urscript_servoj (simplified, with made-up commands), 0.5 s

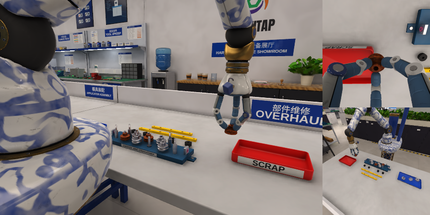R joints 55 42 31 97 -27 49 -72, 474 -261 938, 0 1 -100, 51 86 1, 21, tips 0 -17 146, 16 9 147, -17 9 147. Torso joints 590. Base. Camera -94 -361 1111, 84 50 -22, 52 -86 0
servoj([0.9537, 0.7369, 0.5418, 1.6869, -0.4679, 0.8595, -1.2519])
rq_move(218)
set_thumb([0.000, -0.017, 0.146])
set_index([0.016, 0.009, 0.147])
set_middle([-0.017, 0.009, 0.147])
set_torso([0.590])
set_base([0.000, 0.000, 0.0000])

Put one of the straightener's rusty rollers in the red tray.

servoj([0.9809, 1.0321, 0.5296, 1.1478, -0.5110, 1.0869, -1.4731])
rq_move(244)
set_thumb([0.000, -0.002, 0.139])
set_index([-0.004, -0.002, 0.134])
set_middle([0.004, -0.002, 0.135])
set_base([0.000, 0.000, -0.0001])
